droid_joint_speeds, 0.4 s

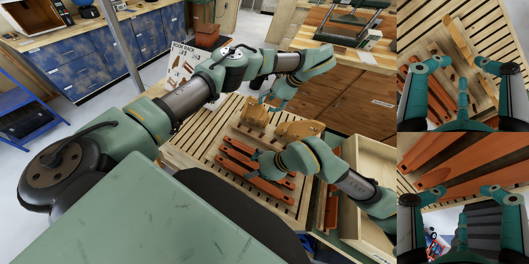R joints 60 28 -73 128 -153 113 21, 372 -32 92, 8 26 -96, -82 -53 -21, 68, tips 0 -42 146, 36 21 146, -36 21 146. L joints 92 -2 -95 47 -140 112 11, 660 46 187, 18 26 -95, 98 -4 18, 48, tips 0 32 146, 28 -16 147, -28 -16 147. Torso joints 487. Base. Camera 88 41 613, 48 34 -81, 57 -82 0

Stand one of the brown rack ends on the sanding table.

[0.21, -0.11, -0.33, -0.11, 0.09, 0.04, 0.78, 0.52, 0.000, 0.000, 0.000, 0.000, 0.000, 0.000, 0.000, 0.000, 0.000, 0.00, 0.00, 0.00, 0.00, 0.00, 0.00, 0.00, 0.66, 0.000, 0.000, 0.000, 0.000, 0.000, 0.000, 0.000, 0.000, 0.000, 0.001, 0.000, 0.000, 0.000]
